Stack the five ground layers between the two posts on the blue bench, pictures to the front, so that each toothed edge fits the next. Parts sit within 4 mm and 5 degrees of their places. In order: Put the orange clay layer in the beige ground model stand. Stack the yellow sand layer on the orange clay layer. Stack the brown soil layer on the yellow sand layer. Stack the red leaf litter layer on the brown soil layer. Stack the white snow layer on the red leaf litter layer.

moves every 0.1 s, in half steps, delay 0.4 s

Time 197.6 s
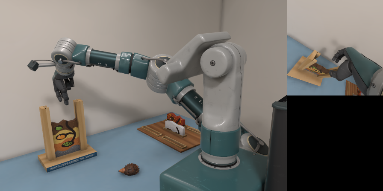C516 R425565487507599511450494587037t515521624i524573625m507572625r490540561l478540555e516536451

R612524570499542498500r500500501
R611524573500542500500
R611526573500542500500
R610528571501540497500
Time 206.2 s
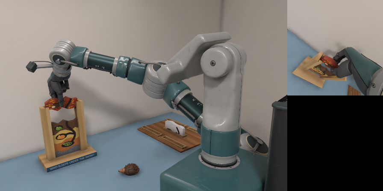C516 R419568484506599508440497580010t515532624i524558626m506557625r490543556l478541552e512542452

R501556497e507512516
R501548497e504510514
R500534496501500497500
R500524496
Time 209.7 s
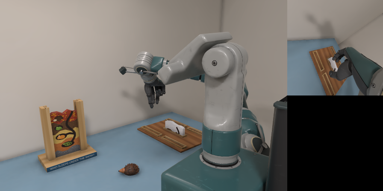C516 R511585526508600501539496592039t514520625i524573626m507574626r490540566l479539560e577549475

R525550506502518499500
R506534499
R501516497
hold
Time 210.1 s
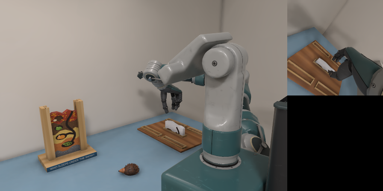C516 R530596534507600498576496565039t514520625i524573626m507574626r490540566l479539560e580553476

hold
hold
hold
R499498498
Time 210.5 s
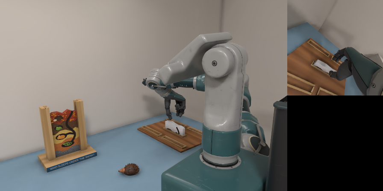C516 R534603536507600498581495559039t514520625i524573626m507574626r490540566l479539560e581557477

hold
R499498498
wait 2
R500518496t501506500i500494500m500495500
R500538496
R500552496t500506500i500494500m500494500
R500548496t500505500i500494500m500494500
R500536496t500505500i500494500m500494500
R501524497t500505500i500494500m500494500
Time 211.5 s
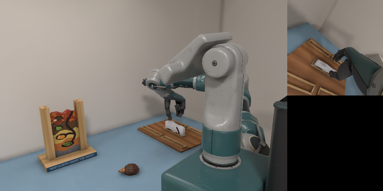C516 R533604536507600499580495559036t515521625i524572626m507573626r490540566l479539560e581557477

R501514497t500505500i500494500m500494500
Rt500505500i500494500m500494500
R499502498t500506500i500493500m500494500
Rt500501499i500498499m500494499
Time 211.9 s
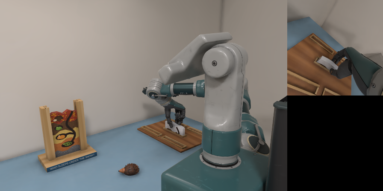C516 R533614536507600498580495559021t515528625i524563626m507565626r490540566l479539560e581561478

Rt500506498i499496498m500498498
Rt501511497i498495498m499497498r500501498l500500498
Rt501512497r500500497l501500497
hold
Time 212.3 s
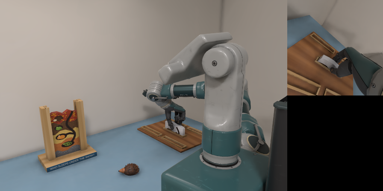C516 R534616536507600499580495559011t515532625i524558626m507558626r490540566l479539560e581562478

Rt501510497m500496498r500500497l501501497
Rr500500497
R500492496
R501470497500496500500r500500497l500500498
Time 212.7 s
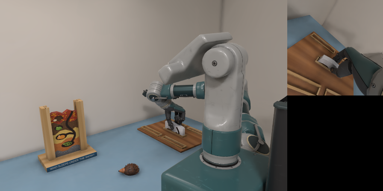C516 R533617536507600498580495559010t515533625i524557626m506558626r490541564l479539558e581562478

R498440496500488500500
R484404489500474500500
R465382481500460500500i499494498r500501498l500501498e506456484
R437382471500448500500
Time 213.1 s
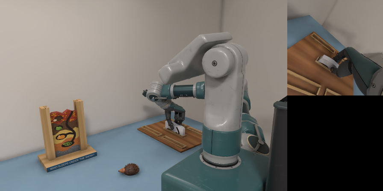C516 R533616536507600498580495559010t515533625i524558626m506558625r490540561l479540555e581561478

R415394461500440500500
R404406455500436500500r499501499
R403408454500436500500
R401410454501436502500
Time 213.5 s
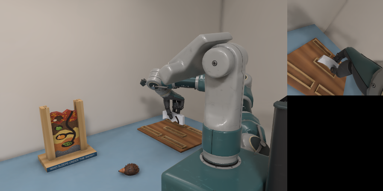C516 R530599534507600499569496572010t515533625i524558626m506558625r490540558l479540553e583556476

R397414451501438502500
R393424451501442502500
R387434447500446500500e442464487
R382448445500452500500e430466485
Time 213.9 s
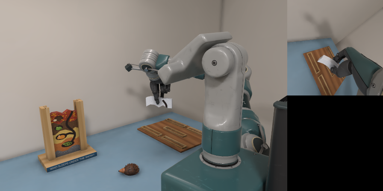C516 R512579526507600502532495595010t515533625i524557626m506558625r490542557l478541552e579547474

R378456443501458502500
R376472443499464503500
R374484442498470501500
R372494443500476500500
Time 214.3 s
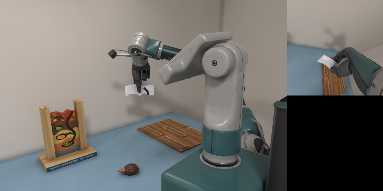C516 R490564516505600505491495599010t515533625i524557626m506558625r490542557l478541552e569540471

R371498441501478502500
R373500441501478502500
R376500442501480502500
R383500445501480502500
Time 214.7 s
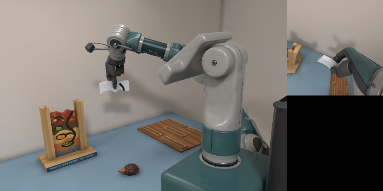C516 R465557505504600506465496594010t515533625i524557626m506558625r490542557l478541552e551535467

R396500452501482502500
R420506463501486502500
R447512473503492501500
R474510485
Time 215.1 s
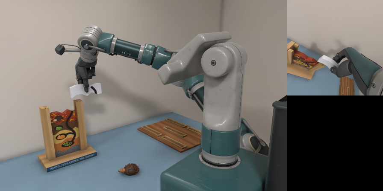C516 R438557493503600506451496587010t515533625i524557626m506558625r490542557l478541552e529535460

R492506492
R501504497
hold
hold
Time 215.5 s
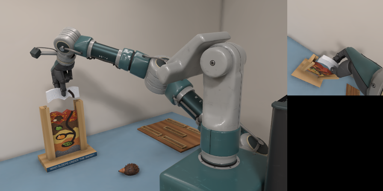C516 R421559485502600507442496582010t515533625i524557626m506558625r490542557l478541552e513538451

hold
hold
hold
hold
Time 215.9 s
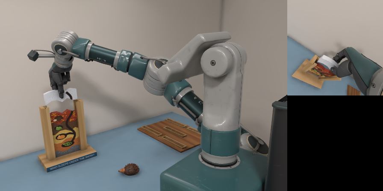C516 R420560485502600507442495581010t515533625i524557626m506558625r490542557l478541552e513539450

hold
Rt502509498r500501500
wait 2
R501504493498500501500
R502508490497500503500
R501512493
R502514495
R501516497
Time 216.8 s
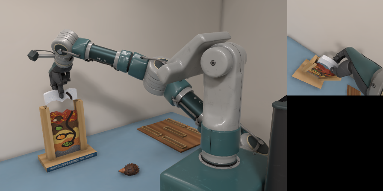C516 R420560485502600507442495581010t515533625i524557626m506558625r490542557l478541552e513539450

R501516497
R500512496
R500506496
hold
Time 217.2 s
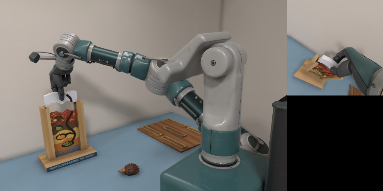C516 R420562484500600506442495581010t515533625i524557626m506558625r490542557l478541552e514539452

hold
R499516498498498501500
R497532499497498499500
R498534501
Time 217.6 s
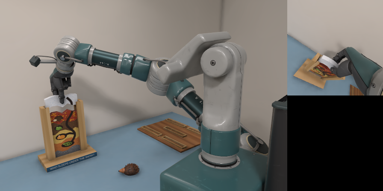C516 R420565484500600506442495581010t515533625i524557626m506558625r490542557l478541552e515540454

R499520498
R501510497
R501506497
hold
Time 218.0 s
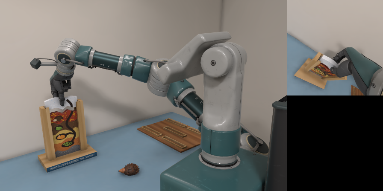C516 R420568484500600505442496581010t515533625i524557626m506558625r490542557l478541552e516542455

hold
Rt501505499i500497499m500499500
R500500496t500499500i500499500m500499500
R500498496i500501500m500501500
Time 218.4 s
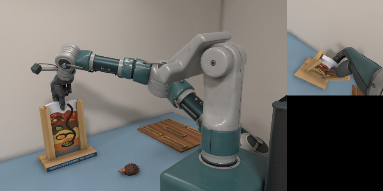C516 R420571484500600505442496581010t515532625i524557626m506557625r490542557l478541552e516543456

R500492496t500498500i499502500m500502500
R500474496t500498500i500503500m500503500
R502450495t500498500i500503500m500503500
R512426482t500493500i500509500m500508500r500500502l500499502
R524416465t500489499i500513499m500513499r500500504l500499503
R539432441t500486499i500517499m500516500r500499503l500499503e535454489
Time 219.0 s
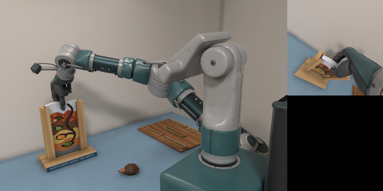C516 R420571484501600504441497581014t515530625i523559626m506559626r490542557l478541552e516543456

R552456424m500512500r500497504
R555474423r500498504l501498503
R550480430498500501500t500498500r500498503
R537486444r500500502l501499503
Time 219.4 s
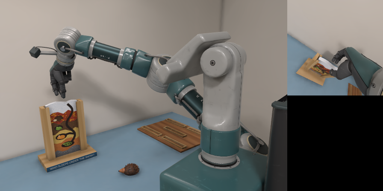C516 R423556480500600505441496581033t515522625i524570626m506570625r490542560l478540554e516537452

R526490460r500500502
R513494479
Rl500501501
Rr500501501
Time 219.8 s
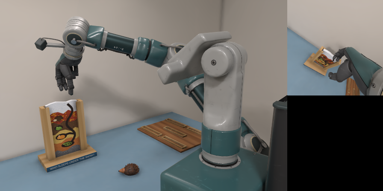C516 R433551465500600505442496581050t515514624i524579625m506579625r490539564l479538557e527529453

hold
hold
R500498496
hold
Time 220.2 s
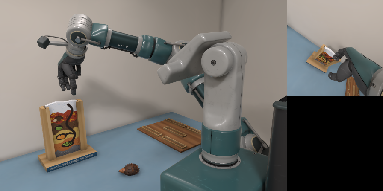C516 R436550462500600504442496581051t515514624i524579625m506579625r490540565l479539559e530528453

hold
hold
hold
hold
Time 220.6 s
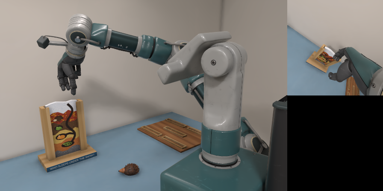C516 R436550462500600504442497581051t515514624i524579625m506579625r490540566l479539559e530528453

hold
hold
hold
hold
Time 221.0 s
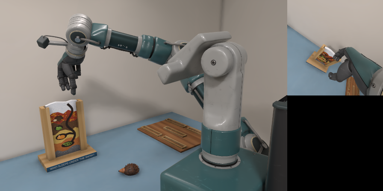C516 R436550462500600504442497581051t515514624i524579625m506579625r490540566l479539559e530528453

done
